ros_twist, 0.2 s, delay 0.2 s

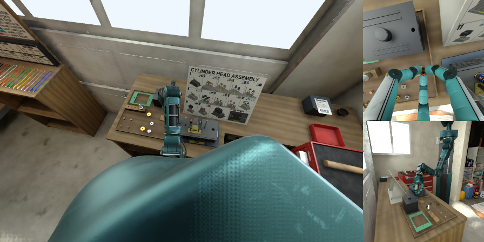R 492 -283 966, 6 -12 -99, -100 3 -7, 9, tips 0 -13 152, 11 6 152, -11 6 152. Base. Head -39 61. Camera 81 -41 1650, 37 -30 -88, -63 -77 0

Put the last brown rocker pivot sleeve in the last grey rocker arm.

twist: {linear: {x: -0.219, y: -0.085, z: 0.108}, angular: {x: -0.01, y: 0.02, z: -0.64}}
gripper: {position: 0.000}
thumb: {thumb_x: 0.000, thumb_y: 0.000, thumb_z: 0.000}
index: {index_x: 0.000, index_y: 0.000, index_z: 0.000}
middle: {middle_x: 0.000, middle_y: 0.000, middle_z: 0.000}
cmd_vel: {linear: {x: 0.000, y: 0.000}, angular: {z: 0.00}}
head: {pan: 0.00, tilt: 0.00}
